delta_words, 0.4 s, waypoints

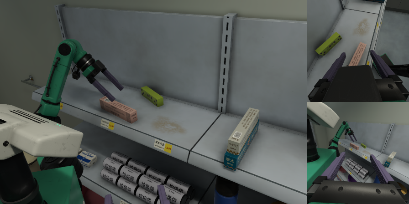R -57 360 300, -14 7 99, 99 -3 14, 80. L -176 450 873, 63 76 -16, -24 -1 -97, 80. Camera 1810, -4 50 87, 100 7 0

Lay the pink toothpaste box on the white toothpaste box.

R right 0 tipaway 0 L left 34 down 28 away 31 cw 3 open 1
